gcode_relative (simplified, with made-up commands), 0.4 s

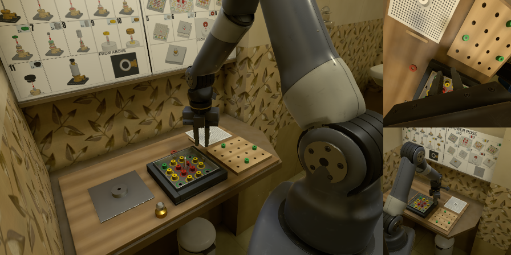R 430 -197 80, 0 1 -100, -95 -32 0, 21. Base. Camera 109 390 492, 46 -75 -47, -87 -50 -5

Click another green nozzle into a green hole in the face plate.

G91 G1 X-35.9 Y-65.5 Z-6.6
